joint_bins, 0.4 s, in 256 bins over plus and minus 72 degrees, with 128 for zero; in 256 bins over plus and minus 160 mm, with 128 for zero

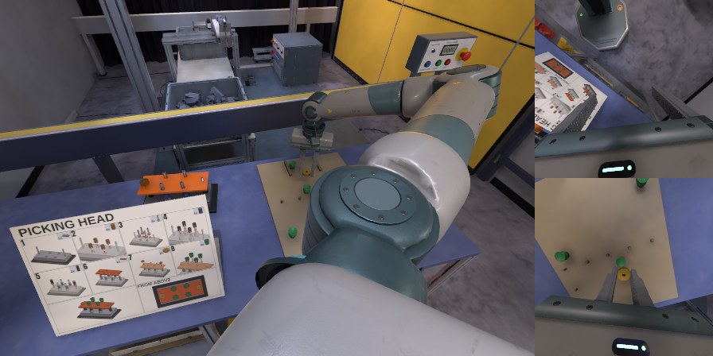R joints 89 109 -113 102 -95 67 -110, 267 -720 106, 0 0 -100, 97 25 0, 29. L joints 85 35 -63 120 -82 113 -95, 498 155 367, 0 0 -100, 0 100 0, 128. Torso joints 814. Base. Head -62 45. Camera 92 -75 722, 33 -63 -70, -89 -46 0

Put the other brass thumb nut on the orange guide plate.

127 117 132 132 128 132 131 38 128 128 128 128 128 128 128 255 128 128 128 128 128 128
